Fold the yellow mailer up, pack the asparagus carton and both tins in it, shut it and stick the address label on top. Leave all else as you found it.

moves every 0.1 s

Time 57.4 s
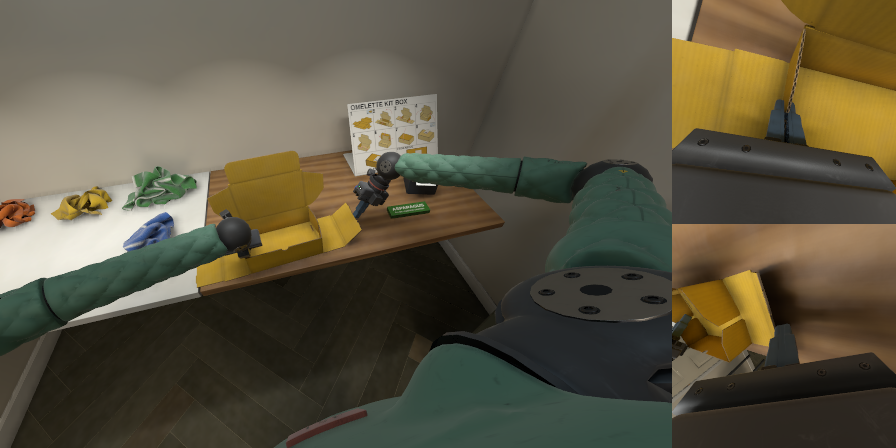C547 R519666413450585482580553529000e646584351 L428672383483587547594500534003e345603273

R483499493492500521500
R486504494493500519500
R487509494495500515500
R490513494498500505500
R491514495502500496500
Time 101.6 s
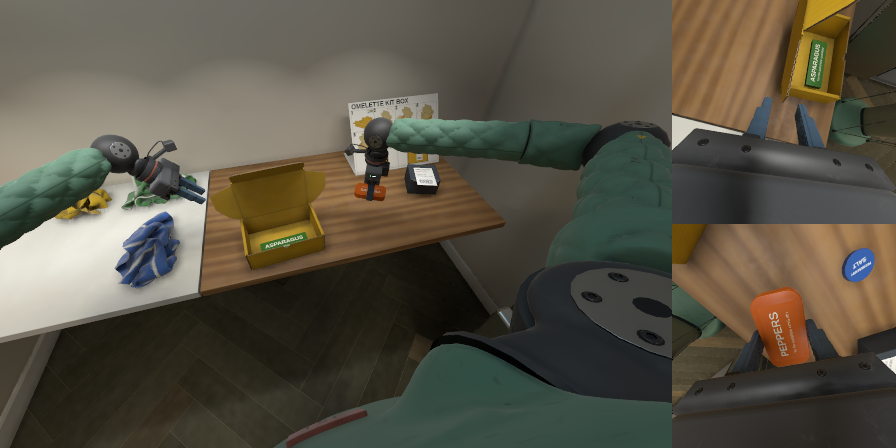C547 R530643416499600505517495598057e643567357 L405627394557579522534501406034e331581261

R488496487
L501497497501500500500
hold
L500500500
hold
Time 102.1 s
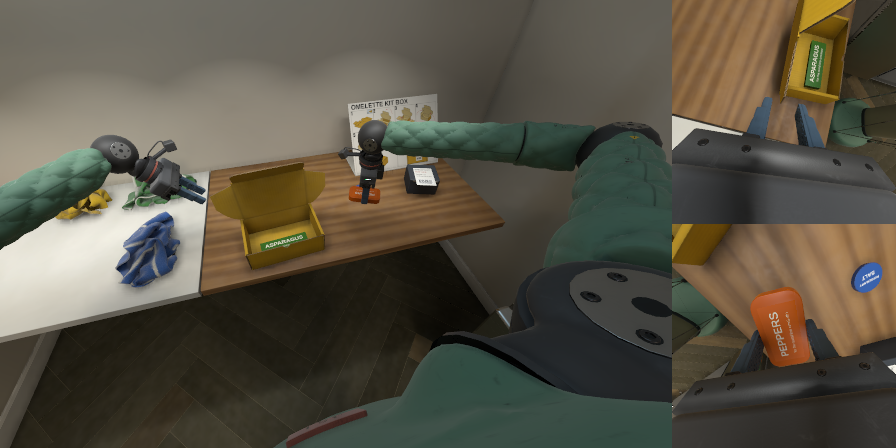C547 R527643415497600505514495599057e642568358 L405626394557579523534502406034e331582262

R499498500 L499500499
R498498500 L499499499
R499498499
hold
hold
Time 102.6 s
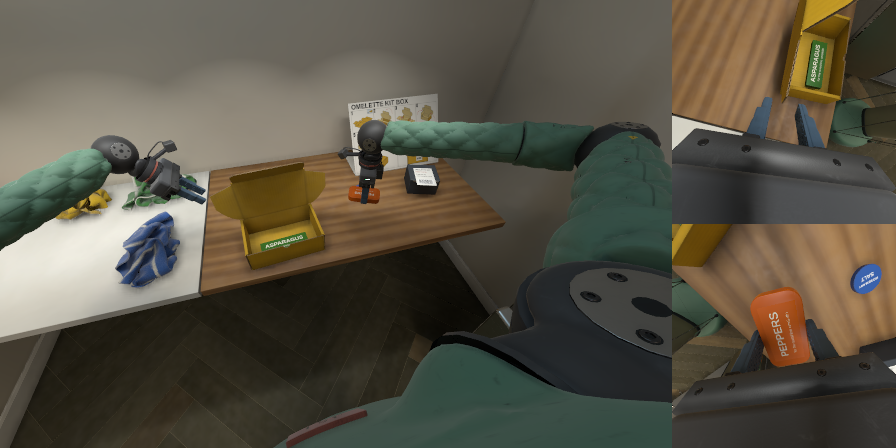C547 R527643415497600505514495599057e643568358 L405627394557579523534502406034e331582262

hold
R476498489500495499500
R452498479500489499500e463512527
R440498474501486498500e453514532
R440497475501487499500e453512530
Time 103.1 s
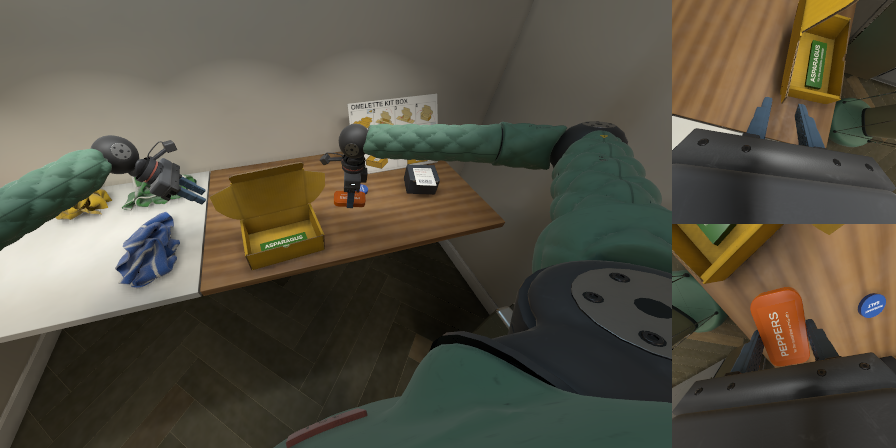C547 R511643409498600505501495600057e632571366 L405627394557579522534502406034e331582262

R441497474500487500500
R443497474500487500500 L501498498
R445497474500487499500
R444499474500486499500
R446506476500487500500e443512521
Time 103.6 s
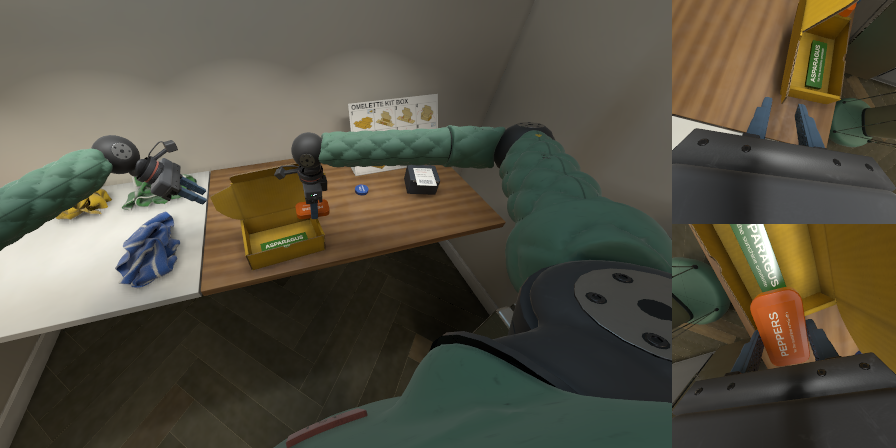C547 R482643396499600505477495597057e608578378 L406627394557579523534502406034e332582262

R452515479501489500500
R469529487501494500500
R486543492500497500500
R498548497
R502548498
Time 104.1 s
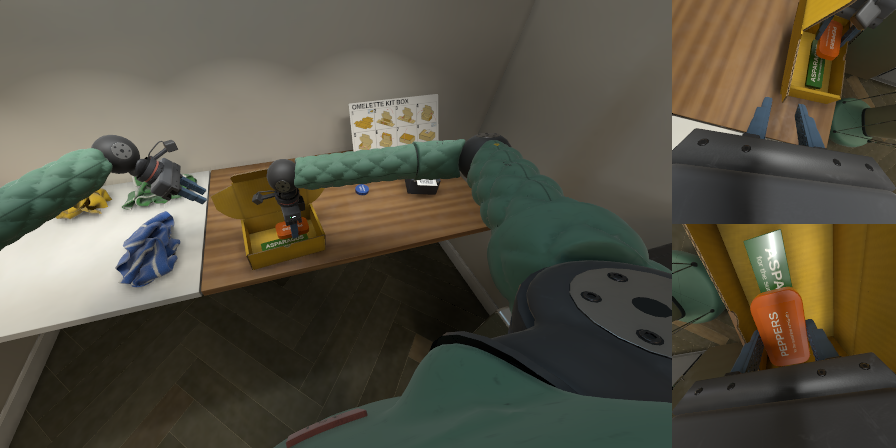C547 R468660390499600505467495594057e595587381 L406627394557579523534502406034e332581262

R502536499
R501521500501500500512e491508500
R500507499e492503501
R499500499
hold
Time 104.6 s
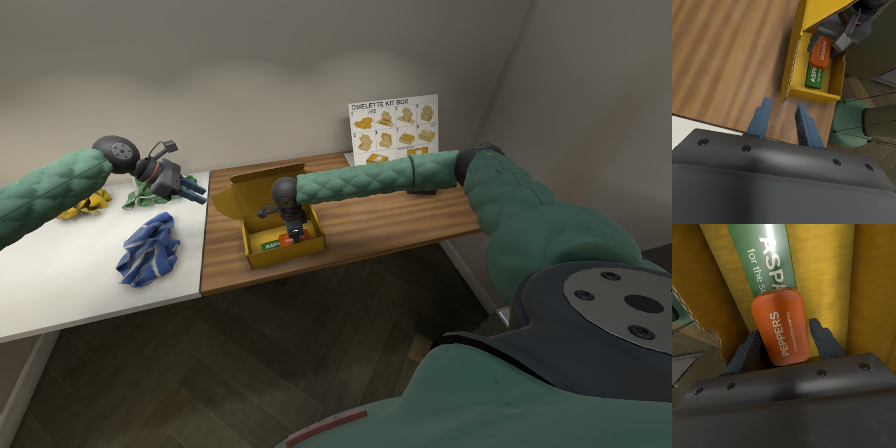C547 R468672390499600505467495594069e593591380 L406627394557579523534502406034e332582262

R500497499
R500488499
R500476499
R501459499
R506448500500500500504
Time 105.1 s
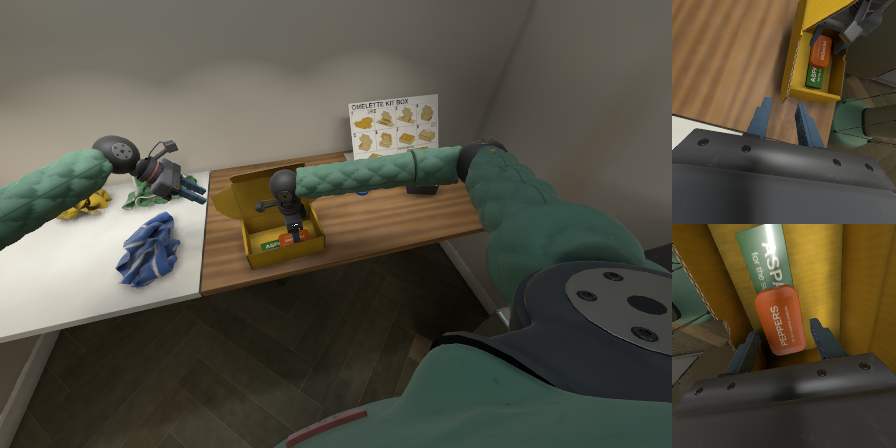C547 R468663390498600505467494594069e594588381 L406627394557579523534502406034e332582261

R525457506499500500500e520479499
R546477512e537482491
R559491517499500499500e546486485
R561497517499500499504e546489482
R562499518e545489480
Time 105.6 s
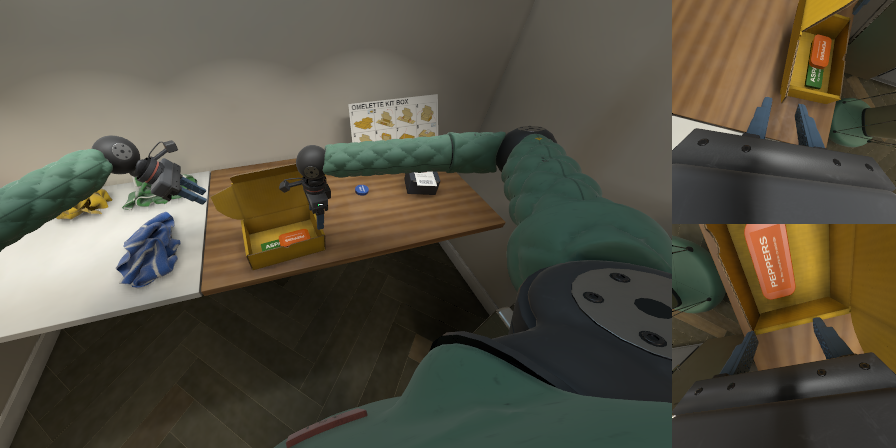C547 R487651396499600504467495594077e616578375 L406627394557579523534502406034e332582262

R559499521e540489480
R551499530499500499500
R542500541499500499504
R531502551
R523502556499500500500
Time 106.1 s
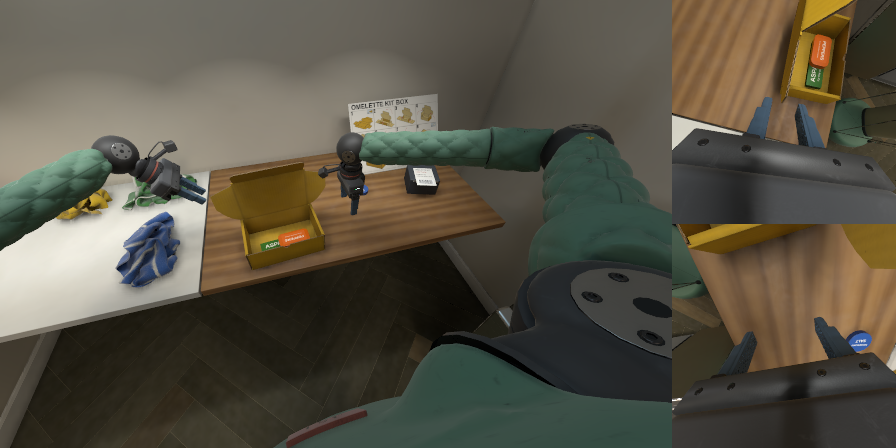C547 R515652416500600502467498594081e631573367 L405627395557579523534502406034e331582262

R519502559
R519502560500500500504e481502512
R519502559500500499500e476502515
R518501558e474505515
R518502558e471507516
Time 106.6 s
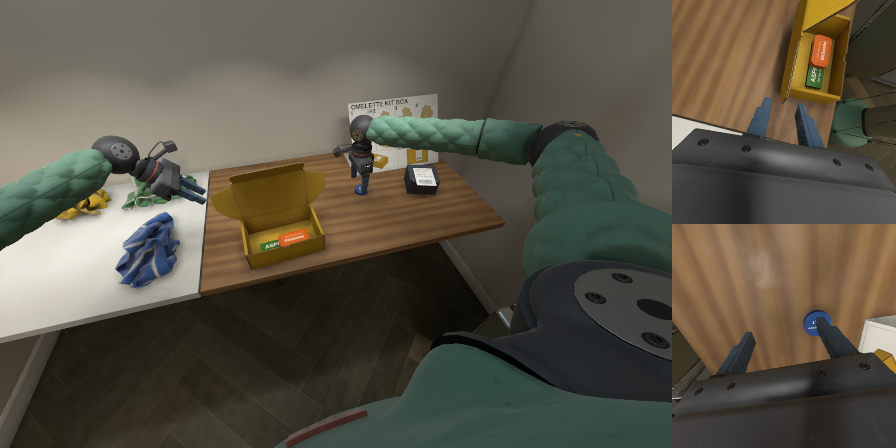C547 R526654447500600500467500594085e625573370 L406627394557579523534502406034e331582261

R517502554500500500500e468508517
R511501535e475505513
R503499513e483506508
Re489505505
hold
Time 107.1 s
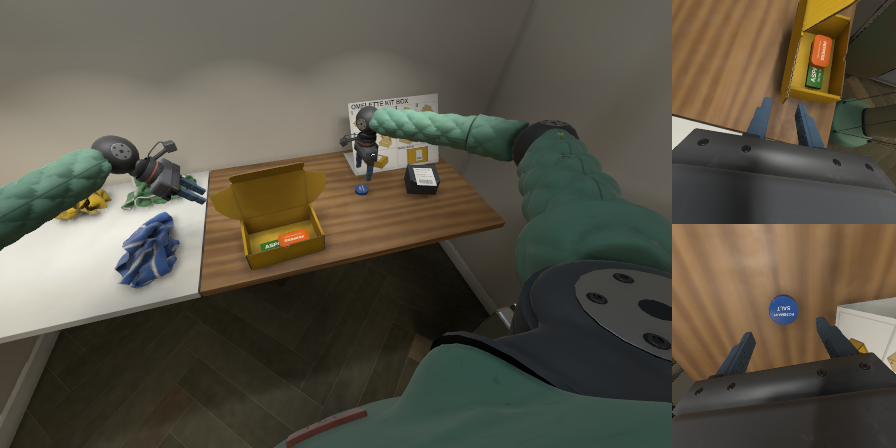C547 R531655462500600499466501594085e619574373 L406627394557579523534502406034e331582261

hold
hold
hold
hold
R500498498
